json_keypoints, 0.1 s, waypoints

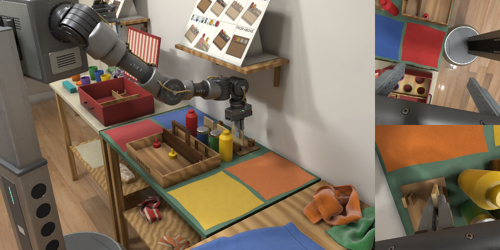R 589 -526 93, -4 -12 -99, -96 29 1, 5. L 372 16 458, -5 -17 -98, -95 30 0, 110. Base. Camera -640 -1296 842, 68 59 -44, 64 -77 -3
{"right": {"points": [593.8, -511.4, 212.1, 600.7, -529.9, 93.1, 576.6, -522.7, 93.3]}, "left": {"points": [378.3, 35.7, 576.6, 309.8, 35.4, 458.5, 433.7, -3.8, 458.3]}, "base": [0.0, 0.0, 0.000]}

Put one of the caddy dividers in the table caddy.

{"right": {"points": [592.2, -510.5, 211.5, 598.2, -529.0, 92.7, 579.0, -523.3, 92.5]}, "left": {"points": [377.6, 35.4, 576.6, 309.5, 36.2, 458.3, 433.0, -4.5, 458.4]}, "base": [0.3, 0.0, 0.000]}
